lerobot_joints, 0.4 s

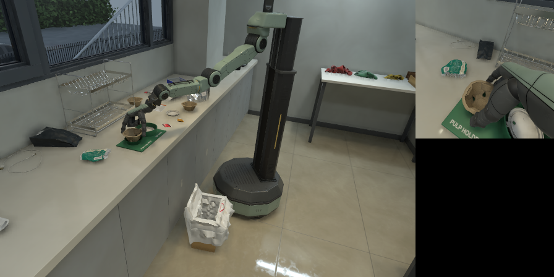R joints -29 59 32 -18 -50 66, 856 408 878, 16 41 -90, 93 -36 0, 68, tips 20 -2 149, 20 118 150, 8 52 83, -14 49 73. Torso joints 574. Base. Camera 712 1739 1534, -17 -87 -47, -98 17 4
{"j1.pos": -29.0, "j2.pos": 58.6, "j3.pos": 32.1, "j4.pos": -18.2, "j5.pos": -50.2, "j6.pos": 65.8, "grip.pos": 59, "thumb_x.pos": 20.2, "thumb_y.pos": -1.7, "thumb_z.pos": 149.3, "index_x.pos": 19.7, "index_y.pos": 118.0, "index_z.pos": 150.0, "middle_x.pos": 8.3, "middle_y.pos": 52.3, "middle_z.pos": 82.5, "ring_x.pos": -13.7, "ring_y.pos": 49.3, "ring_z.pos": 73.0, "t1.pos": 574.0, "forward.pos": 0.0, "left.pos": 0.0, "turn_left.pos": 0.0}

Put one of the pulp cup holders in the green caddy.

{"j1.pos": -29.0, "j2.pos": 59.1, "j3.pos": 28.9, "j4.pos": -19.1, "j5.pos": -47.4, "j6.pos": 67.0, "grip.pos": 46, "thumb_x.pos": 19.2, "thumb_y.pos": 1.3, "thumb_z.pos": 149.3, "index_x.pos": 19.7, "index_y.pos": 114.0, "index_z.pos": 151.0, "middle_x.pos": 8.3, "middle_y.pos": 52.3, "middle_z.pos": 82.4, "ring_x.pos": -13.7, "ring_y.pos": 49.3, "ring_z.pos": 72.9, "t1.pos": 574.0, "forward.pos": 0.1, "left.pos": 0.0, "turn_left.pos": 0.0}
